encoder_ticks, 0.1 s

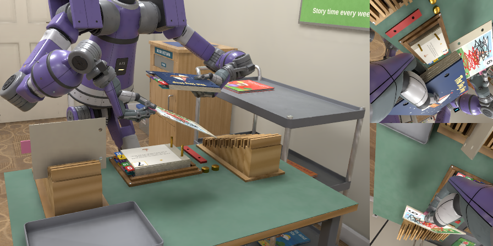R joints 37 45 -2 117 78 -87 147, 475 -185 245, 45 87 -20, -9 -18 -98, 0, tips 15 40 125, 19 52 126, 4 54 124, -12 46 120. L joints 39 54 -23 112 122 -74 107, 365 93 269, -18 -94 28, 6 28 96, 12, tips 16 -35 124, 21 -62 125, 4 -62 125, -12 -60 122. Torso joints 457. Base. Camera 1276 -798 538, -70 65 -31, 67 74 4
2473,2555,2022,3381,2935,1062,3722,0,15,40,125,19,52,126,4,54,124,-12,46,120,2486,2664,1784,3326,3435,1205,3261,12,16,-35,124,21,-62,125,4,-62,125,-12,-60,122,457,0,0,2048

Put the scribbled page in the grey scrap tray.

2591,2555,1980,3303,2942,1020,3735,0,19,62,116,19,39,120,5,47,121,-12,45,120,2485,2664,1785,3326,3438,1206,3260,0,15,-62,112,20,-45,119,4,-55,122,-12,-54,120,457,0,0,2048
